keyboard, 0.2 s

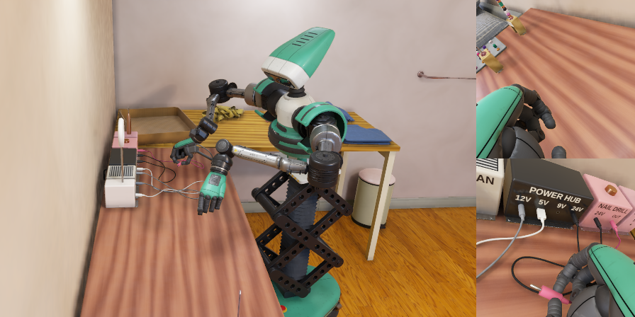R -195 827 1867, -6 98 -16, -92 1 39, 0, tips 17 35 106, 19 56 108, 6 44 63, -10 43 56, -22 42 51. L -66 760 1350, -17 98 3, 16 0 99, 12, tips 17 -28 107, 18 -66 108, 6 -43 74, -10 -41 66, -22 -39 59. Base. Camera 893, 3 38 92, 100 -7 0

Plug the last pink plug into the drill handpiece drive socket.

R> a17 f1 w45 e8
